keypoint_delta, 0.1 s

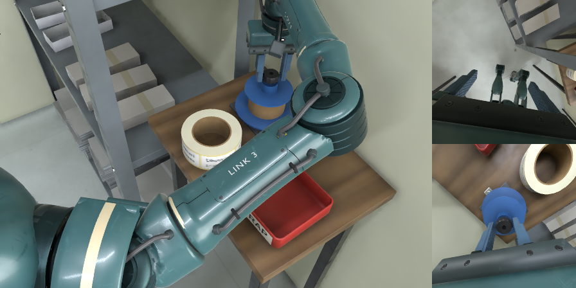R 122 596 659, 0 100 0, -100 0 -8, 38. L -428 444 598, 0 100 0, 99 0 -15, 110. Base. Camera 712, 1 78 62, 100 -1 0

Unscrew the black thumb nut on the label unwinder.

R500500500463500496537500504 L500500500 B500500500
